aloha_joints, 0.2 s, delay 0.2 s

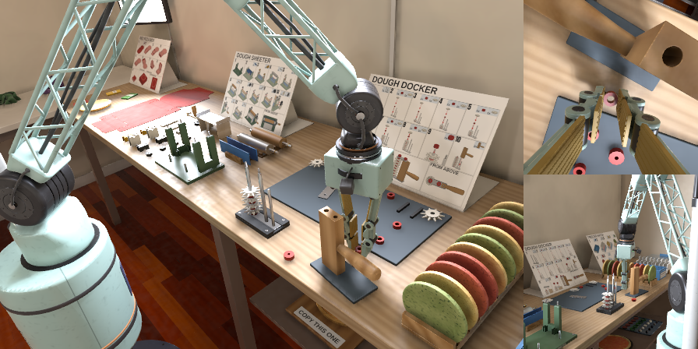R joints 47 38 104 0 38 -60, 551 -556 45, 0 0 -100, -23 97 0, 20. Torso joints 88. Camera -23 -1017 672, 50 71 -50, 76 -63 -13
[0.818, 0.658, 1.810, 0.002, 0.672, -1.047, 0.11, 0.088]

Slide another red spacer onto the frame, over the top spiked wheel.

[0.777, 0.526, 1.880, 0.003, 0.734, -1.167, 0.06, 0.088]
